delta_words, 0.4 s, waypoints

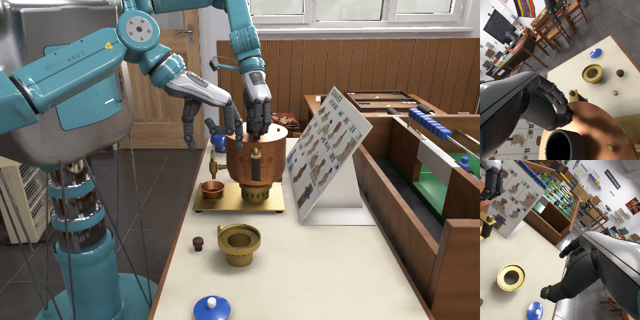R -48 240 633, 8 100 0, 99 -8 -9, 47, tips 15 4 124, 15 89 125, 6 44 74. L 36 294 878, 0 100 1, -37 -1 93, 17, tips 16 -31 124, 23 -62 125, 7 -63 125. Base. Camera 529, 0 40 92, 100 1 0

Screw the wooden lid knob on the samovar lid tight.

R right 0 open 1t500500500i500500500m500500500 L right 1 down 1 near 1 cw 26 close 15t500492498i499503499m500505499 B500500500
